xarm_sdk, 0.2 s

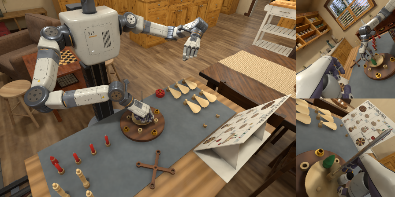R 567 -26 92, -2 6 -100, 70 71 3, 39, tips 14 20 125, 24 74 126, 6 74 125, -10 41 63, -21 39 58. L 517 295 290, 19 -36 -91, -43 81 -41, 18, tips 17 -24 107, 17 -70 108, 7 -44 74, -10 -40 66, -21 -39 59. Base. Camera 1019 -356 746, -57 46 -68, 61 79 2
right.set_servo_cartesian([567.5, -25.5, 92.0, 178.4, -2.9, 135.3])
right.set_gripper_position(341)
right.move_thumb(14.4, 20.2, 124.6)
right.move_index(24.0, 73.8, 125.7)
right.move_middle(6.0, 73.7, 125.0)
right.move_ring(-9.9, 41.5, 62.9)
right.move_little(-21.1, 38.8, 57.7)
left.set_servo_cartesian([516.9, 295.2, 290.0, -156.0, -0.1, -151.9])
left.set_gripper_position(157)
left.move_thumb(16.7, -24.0, 106.6)
left.move_index(17.1, -69.6, 107.7)
left.move_middle(6.6, -43.9, 73.7)
left.move_ring(-10.1, -40.0, 65.8)
left.move_little(-21.3, -39.3, 59.4)
base.move(0.0, 0.0, 0.0)

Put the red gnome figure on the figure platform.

right.set_servo_cartesian([567.4, -26.9, 111.0, 178.3, -2.9, 135.3])
right.set_gripper_position(325)
right.move_thumb(15.4, 22.2, 124.6)
right.move_index(24.0, 71.8, 125.7)
right.move_middle(6.0, 74.3, 125.1)
right.move_ring(-9.9, 40.5, 65.9)
right.move_little(-21.1, 38.7, 59.4)
left.set_servo_cartesian([516.9, 295.3, 290.1, -156.0, -0.1, -151.9])
left.set_gripper_position(160)
left.move_thumb(16.7, -23.9, 106.7)
left.move_index(16.2, -69.9, 107.1)
left.move_middle(6.6, -43.8, 73.0)
left.move_ring(-10.2, -40.0, 65.5)
left.move_little(-21.0, -39.4, 59.4)
